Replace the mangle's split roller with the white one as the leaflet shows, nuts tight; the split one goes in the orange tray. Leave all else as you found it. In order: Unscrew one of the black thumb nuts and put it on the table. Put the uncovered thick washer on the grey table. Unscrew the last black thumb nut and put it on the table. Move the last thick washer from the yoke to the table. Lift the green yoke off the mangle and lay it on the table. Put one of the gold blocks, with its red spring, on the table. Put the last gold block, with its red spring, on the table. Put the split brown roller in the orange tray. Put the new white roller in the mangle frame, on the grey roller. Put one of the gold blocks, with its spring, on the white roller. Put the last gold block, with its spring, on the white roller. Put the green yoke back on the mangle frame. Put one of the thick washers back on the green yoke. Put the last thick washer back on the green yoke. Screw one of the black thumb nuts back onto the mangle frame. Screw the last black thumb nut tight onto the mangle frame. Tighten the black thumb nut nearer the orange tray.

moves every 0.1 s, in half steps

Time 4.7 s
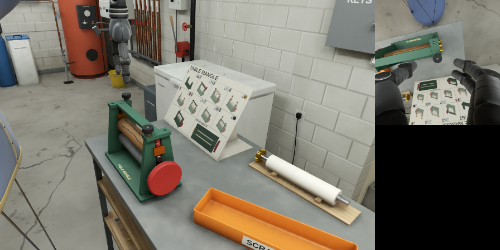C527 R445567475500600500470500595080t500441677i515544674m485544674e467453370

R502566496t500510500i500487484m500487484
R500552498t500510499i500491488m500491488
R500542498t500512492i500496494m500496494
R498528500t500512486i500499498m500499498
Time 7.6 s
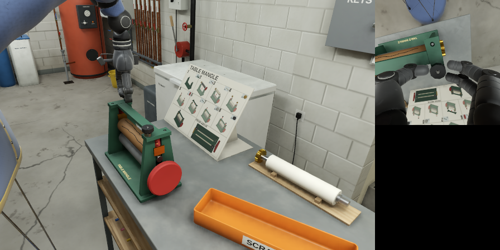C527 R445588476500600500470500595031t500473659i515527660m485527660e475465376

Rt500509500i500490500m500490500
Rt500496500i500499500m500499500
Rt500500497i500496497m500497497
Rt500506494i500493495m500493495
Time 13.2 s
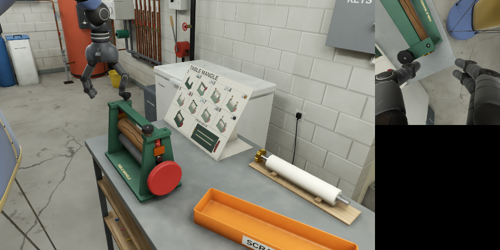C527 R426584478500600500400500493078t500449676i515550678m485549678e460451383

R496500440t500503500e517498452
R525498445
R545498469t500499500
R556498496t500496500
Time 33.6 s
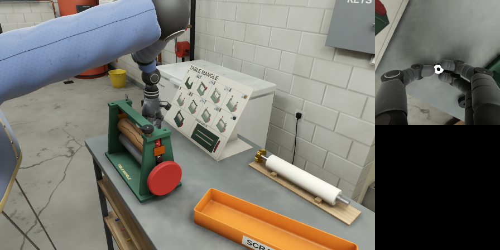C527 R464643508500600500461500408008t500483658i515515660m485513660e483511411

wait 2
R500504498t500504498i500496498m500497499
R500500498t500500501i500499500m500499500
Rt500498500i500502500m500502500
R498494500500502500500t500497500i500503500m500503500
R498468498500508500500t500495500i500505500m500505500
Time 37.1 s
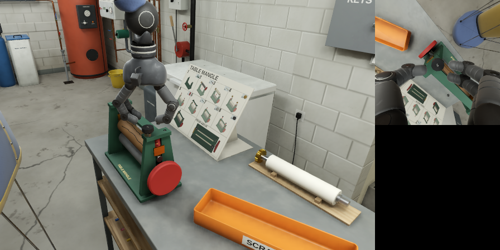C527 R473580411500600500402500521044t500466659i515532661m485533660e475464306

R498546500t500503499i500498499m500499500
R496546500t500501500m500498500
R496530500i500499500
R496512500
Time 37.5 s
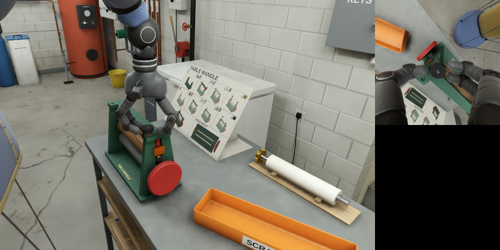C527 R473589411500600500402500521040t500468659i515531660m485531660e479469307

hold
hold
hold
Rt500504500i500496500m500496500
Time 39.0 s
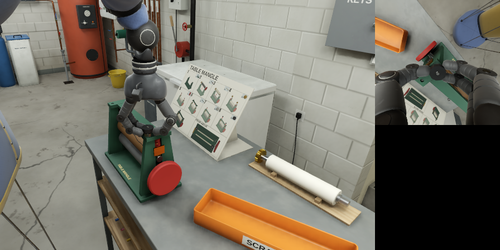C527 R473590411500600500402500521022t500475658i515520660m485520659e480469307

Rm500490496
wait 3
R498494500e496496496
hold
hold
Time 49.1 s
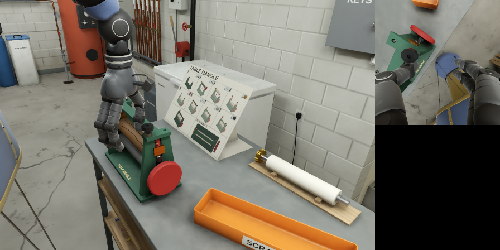C527 R460583398501600500457500410081t500446677i515549678m485549678e470463295

R540498460t500505500
R557500484
R552498519e509506511
R539496546t500499500e514494539
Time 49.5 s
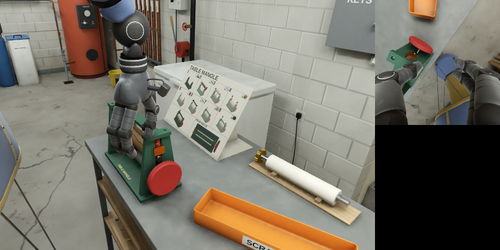C527 R471584394499600500457500410075t500452677i515549678m485549678e470466289

R512496563t500497500e518490557
R485498570t500496500e521490564
R473498553t500497500e513492547
R482496524t500499500
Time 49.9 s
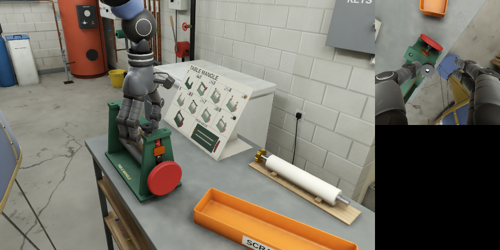C527 R471583406500600499456499410078t500449677i515549678m485549678e474463302

Rt500501500
R498498498t500501500
hold
hold
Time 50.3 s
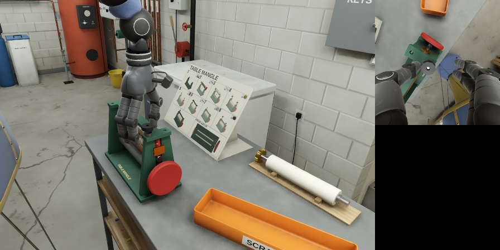C527 R471583406500600500456500410078t500449677i515549678m485549678e474463302

R496498504
R496498504
hold
hold
R498500504t500501500i500499500m500499500
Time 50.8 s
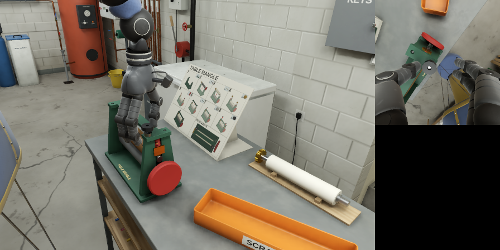C527 R471583407500600500456500410078t500449677i515549678m485549678e474463303

R501502514t500508492i500491490m500491490
R506504523t500512487i500488486m500488486
R509510525t500513485i500487484m500487484
R508512521t500511489i500489490m500489490
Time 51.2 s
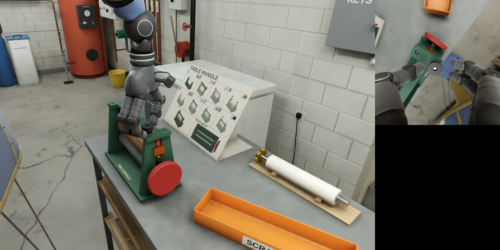C527 R472585410500600500456500410053t500461665i515537665m485536665e476464307

R503510512t500507494i500489495m500490495
R498506504t500504497i500490498m500491498
Rt500503499i500487499m500487499
R496500500500496500500t500503500i500489500m500489500
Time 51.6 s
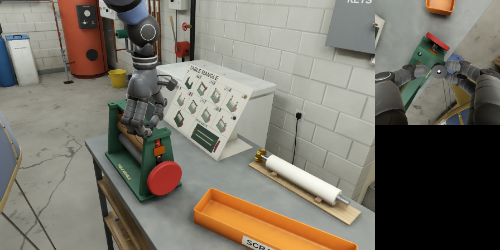C527 R473587412500600500456500410033t500469658i515524660m485524660e477465308

R496498502500492500500t500506501i500495500m500499500
R498498504500482500500t500512501i500502500m500502500
R499498506500452500500t500501499i500498498m500498498e498496498
R496498504500420500500t500501497i500494497m500493497
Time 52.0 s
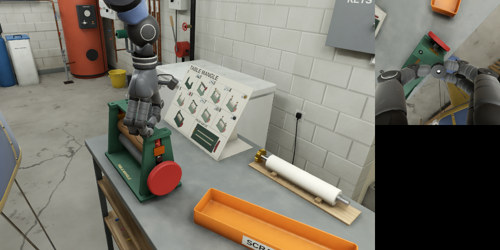C527 R473587412500600500473500404024t500476659i515522661m485524661e477464309

R494498503502404498500t500503496i500489496m500489496e492490497
R494498503502402500500t500506496
R496496504500408500500t500507498i500490497m500489497
R496494504500440500500t500507497e494494499
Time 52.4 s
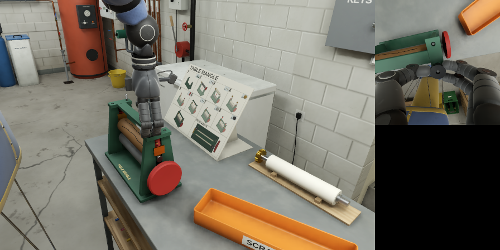C527 R473587411500600500540500408022t500475657i515519660m485520660e475463309

R496490504m500491497
hold
hold
hold
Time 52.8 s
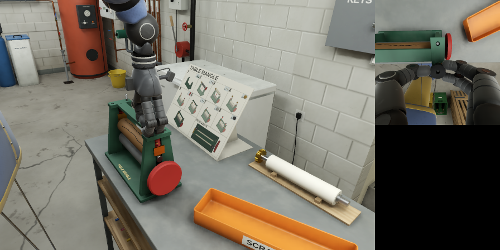C527 R473586411500600500549500413021t500475657i515519660m485520660e474461309

R496480504
R499466506
R515458511500496500500
R540462516500490500500
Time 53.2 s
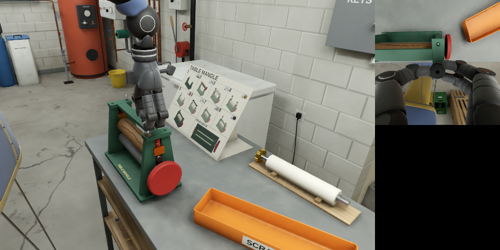C527 R474581412500600500550500413021t500475657i515518660m485519660e472459308

R579486524500486500500t500505498i500495497m500494497e506502519
R606518532500482498500e522516538
R614552535500478498500t500506498i500494497e539534548
R606578532500474498500t500507498i500493497m500493497e549548551
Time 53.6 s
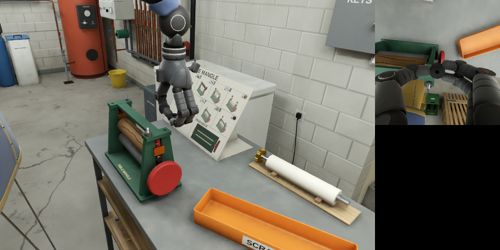C527 R494584418499600500560501420022t500474658i515518660m485519660e476462315

R585604524500472498500t500508497m500492497e553558549
R562622518502472498500m500492496e555568545
R544632514502474496500e554574539
R529636511502474496500e552578537
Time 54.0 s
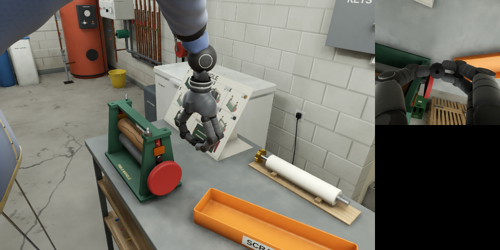C527 R509608422499600499575501434021t500474658i515518660m485519660e487474325

R517640506502474498500e548582537
R509636505502478498500e547586527
R504616504502484498500e547598507
R498588502502490498500e540592496
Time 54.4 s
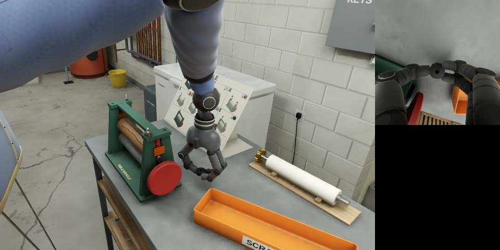C527 R512636423499600499585500447021t500474658i515518660m485519660e497492332

R496558500
R496534500502498498500
Rm500493497
R496504500t500507497i500495498m500495498
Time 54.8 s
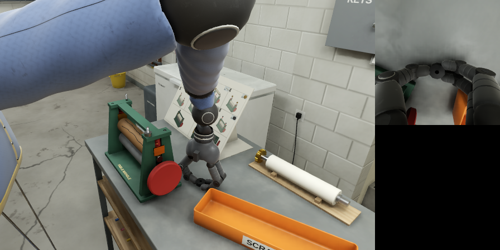C527 R512644423500600500586500449021t500474658i515517659m485519659e500500331

Rt500508497i500494498m500494498
Rt500509496i500493497m500493497
Rt500507497i500495498m500495498
R496500502500500500500t500502499i500498499m500498499
R496496502t500499500i500501500m500501500
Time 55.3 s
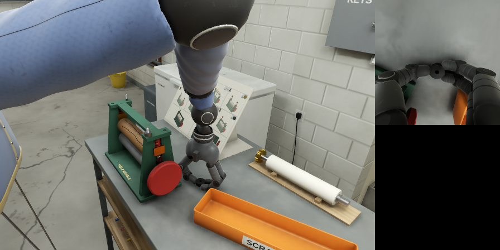C527 R512644423500600500586500449022t500473658i515518659m485519659e500500331

Rt500498500i500502500m500502500
Rt500497500i500503500m500503500
Rt500496500i500504500m500504500
R498492500t500490501i500514501m500513501
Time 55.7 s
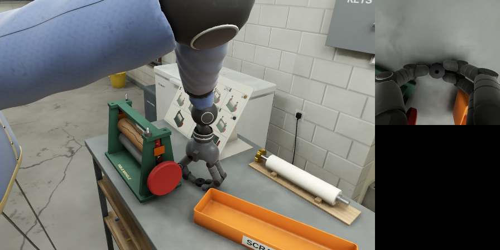C527 R512644423500600500586500449028t500470658i515521659m485522659e500500331

R498466500t500494501
R496434500t500498500i500509500m500508500
R494400501i500503500
R490380499500502500500e466428479
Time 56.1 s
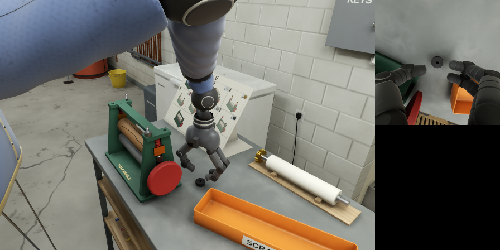C527 R512629423500600501586500449045t500465658i515533660m485533660e497492328

R484368498498508500500e461424476
R476364496498518500500e461430470
R463368492498536502500e462440464
R453374489498552502500e462446462
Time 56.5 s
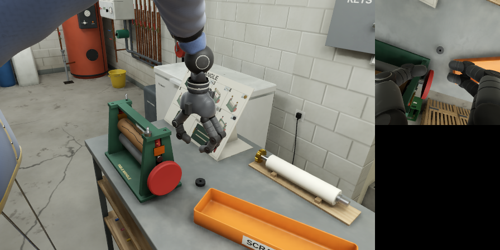C527 R507605421501600501578500437044t500466658i515533660m485533660e488477321

R434384483498564502500e462452458
R413400479498568500500
R395424474498568500500
R384446469498566502500e475480456
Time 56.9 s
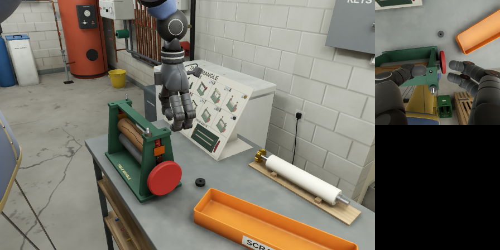C527 R488583416502600501535500406044t500466658i515533660m485533660e480468312

R395474472498554504500e484490465
R413494477498540504500e493500475
R444522488498524502500e509516491
R474542497498512502500e520526502
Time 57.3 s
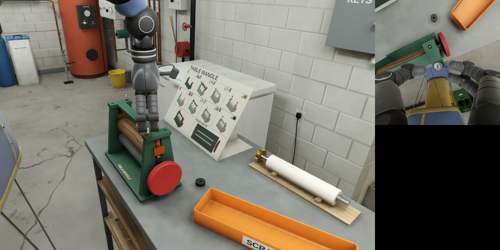C527 R474583412502600500512500401044t500466658i515533660m485533660e478466307

R490544501e522528504
R494530503e516520500
R494512501e508512497
R496502500e503506494
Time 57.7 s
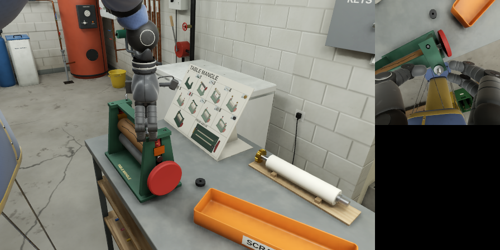C527 R473590412500600500510500400044t500466658i515533660m485533660e480470309

hold
hold
hold
hold
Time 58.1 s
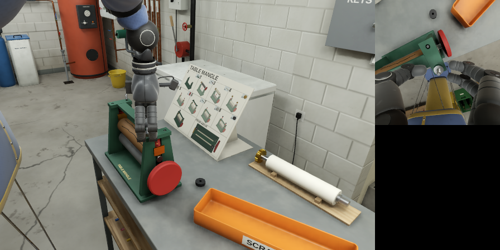C527 R473590412500600500510500400044t500466658i515533660m485533660e480470308

hold
R498498500
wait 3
R496496500t500507500i500495500m500495500
hold
R496498500i500495500
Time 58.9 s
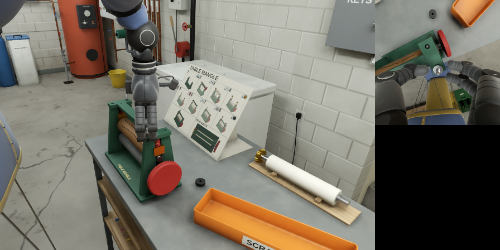C527 R473590411500600500510500400035t500471658i515529660m485529660e480470308

Rt500503500i500495500m500496500
Ri500495500m500496500
Rt500502500i500495500m500496500
Rt500502500i500495500m500496500
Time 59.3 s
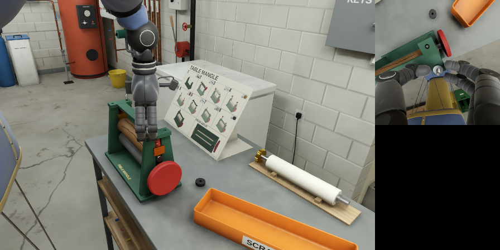C527 R473590411500600500510500400027t500474658i515523660m485525660e480470308

Rt500503500i500495500m500496500
Rt500503500i500495500m500496500
Rt500504500i500495500m500496500
Rt500504500i500495500m500496500
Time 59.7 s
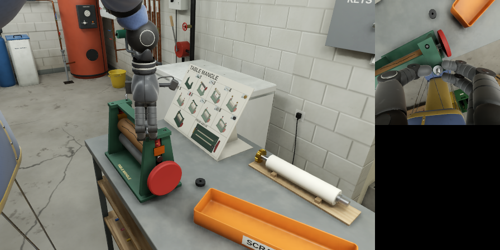C527 R473590411500600500510500400020t500477658i515518660m485520660e480470308

Rt500504500i500495500m500496500
Rt500504500i500495500m500496500
Rt500504500i500495500m500496500
Rt500499500i500499500m500496501
